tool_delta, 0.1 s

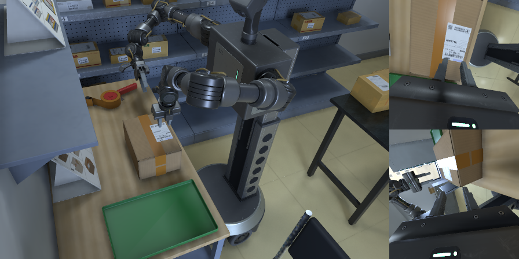R -186 916 1260, 35 45 -82, -18 89 42, 40. L -72 902 989, -9 98 20, 92 1 39, 30. Base. Camera 1123, 4 68 73, 100 -6 0

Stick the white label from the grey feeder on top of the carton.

R500501500 L448500470499513501500 B500500500
